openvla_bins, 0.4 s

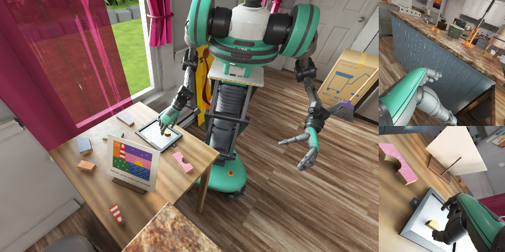R -115 20 930, -21 59 78, -66 51 -56, 34, tips 14 13 124, 15 81 126, 6 44 74, -10 40 66, -21 39 60. L 404 113 707, -81 54 23, -27 -70 67, 96, tips 15 12 123, 21 -106 124, 4 -106 125, -13 -107 122, -28 -104 102. Base. Camera 1532, 3 -71 -70

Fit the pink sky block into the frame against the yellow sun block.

157 163 81 88 167 112 93 128 128 128 128 128 128 128 128 128 128 128 128 128 128 128 128 128 128 128 128 128 255 128 128 128 128 128 128 128 128 128 128 128 128 128 128 128 128 128 128
